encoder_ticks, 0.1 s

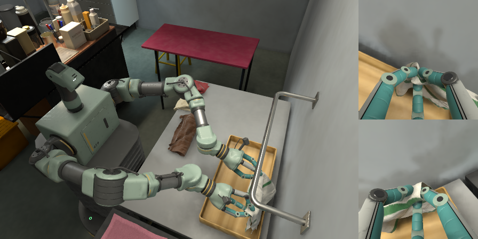R joints 111 8 -131 75 -157 54 64, 792 -66 935, 93 0 -38, -33 -50 -80, 5, tips 0 -18 145, 3 -2 147, -9 3 146. L joints 103 18 -116 78 -165 60 50, 792 101 936, 93 0 -37, 33 -50 80, 4, tips 0 8 146, 7 -6 147, -10 -7 146. Torso joints 208. Base. Camera 735 -446 1769, -31 61 -73, 91 41 -4
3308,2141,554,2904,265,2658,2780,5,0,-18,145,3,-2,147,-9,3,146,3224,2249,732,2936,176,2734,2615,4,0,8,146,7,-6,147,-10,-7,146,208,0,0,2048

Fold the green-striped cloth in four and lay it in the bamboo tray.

3302,2154,544,2963,204,2702,2823,7,0,-12,142,-14,-8,136,5,-3,138,3272,2225,613,2991,160,2729,2755,0,0,-1,141,-7,4,138,1,0,139,208,0,0,2048
